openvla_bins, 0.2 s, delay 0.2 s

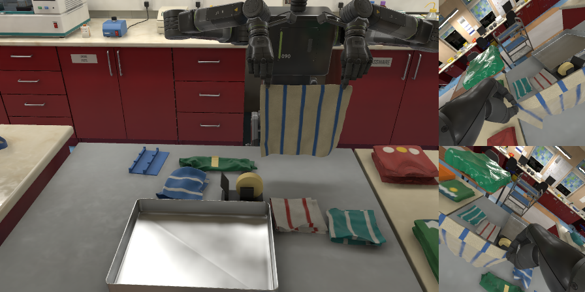R 143 -188 1115, 9 89 45, -3 45 -89, 0, tips 15 41 124, 17 53 125, 7 45 63, -10 43 56, -22 42 51. L 374 -185 1109, -9 89 45, 4 -45 89, 0, tips 16 -40 124, 18 -55 125, 6 -45 62, -10 -43 56, -22 -42 51. Base. Camera 1520, 0 -86 -51

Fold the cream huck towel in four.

136 138 112 128 128 128 0 128 128 128 128 128 128 128 128 128 128 128 128 128 128 128 136 138 111 128 128 128 0 128 128 128 128 128 128 128 128 128 128 128 128 128 128 128 128 128 128
